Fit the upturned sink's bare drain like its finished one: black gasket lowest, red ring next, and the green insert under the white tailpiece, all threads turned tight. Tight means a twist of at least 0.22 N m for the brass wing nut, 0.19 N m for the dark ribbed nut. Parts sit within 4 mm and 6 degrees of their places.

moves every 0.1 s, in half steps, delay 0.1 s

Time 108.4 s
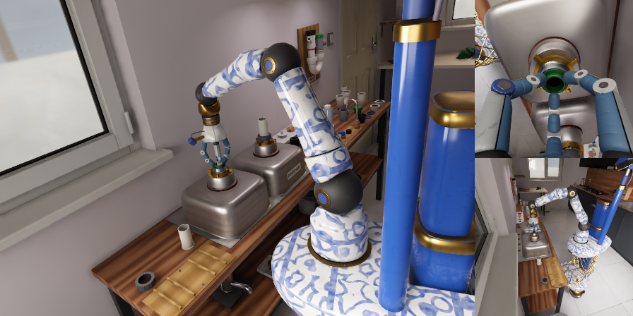C525 R469620508500600501480499598030t500479646i521512646m480512646e524533454

R500498500t500492501i505503501m494503501
Rt500497500i504503501m497501501
Rt500500501i501501500m499500500
Rt500501500
Ri499499500m501500500
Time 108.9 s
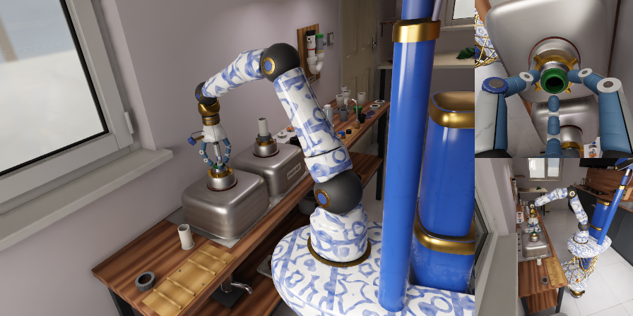C525 R468620508500600500480500598043t500471647i526515647m474514646e524533454

R500498500t500497500i502501500m498502500
R500484497500502503500t500492500i507504500m493504500
R500468497505504507500t500489500i510506500m490506500
R498462490507504514500
R494466479510506519500
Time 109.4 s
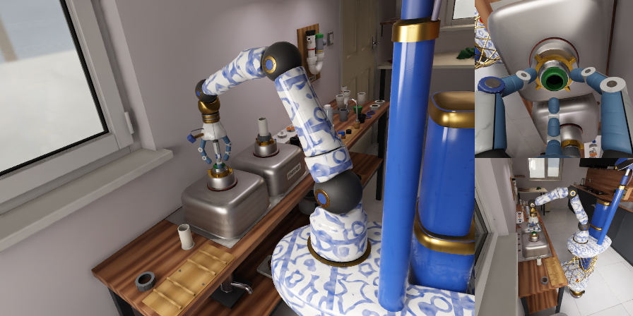C525 R468616508497600502481497598060t500462647i533519647m467519647e527531450

R486474461512506526500
R478482446512506532500
R472492432512506535500
R467504423511508536500
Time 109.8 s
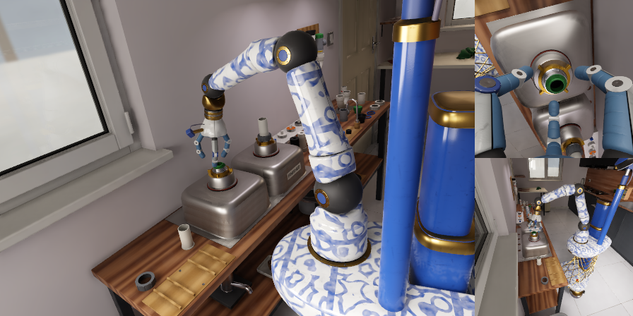C525 R465612501480598509486488598066t500459647i535521647m465521646e533526440

R463520414509510538500
R463532412508512536500
R460544412506512532500
R462550416506510529500
